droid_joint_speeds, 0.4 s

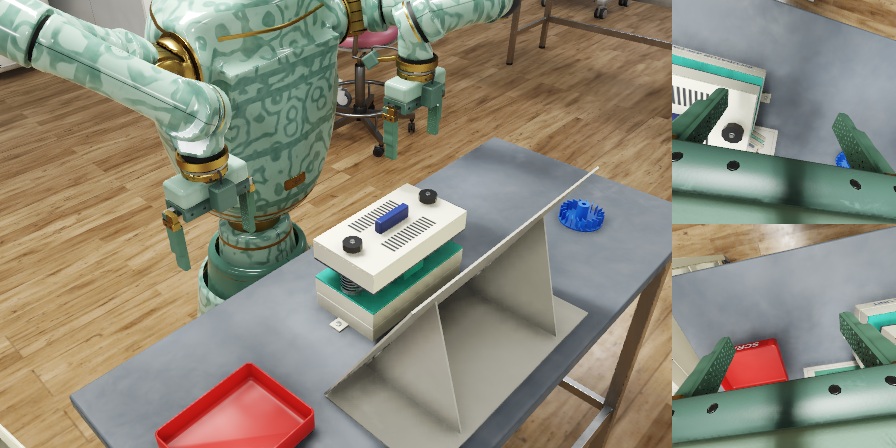R joints 3 128 3 134 -85 71 -159, 357 -337 983, 0 0 -100, 0 100 0, 110. L joints 112 26 -86 115 -116 115 -128, 407 64 1007, 0 0 -100, 0 100 0, 110. Torso joints 258. Base. Camera 1000 -745 1536, -57 58 -58, 73 68 -3

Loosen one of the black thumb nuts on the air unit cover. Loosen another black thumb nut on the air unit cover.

[-0.01, 0.01, 0.02, 0.00, 0.00, 0.00, 0.01, 0.00, 0.00, 0.01, 0.00, 0.01, 0.00, 0.00, -0.01, 0.00, 0.000, 0.010, 0.020, -0.071]
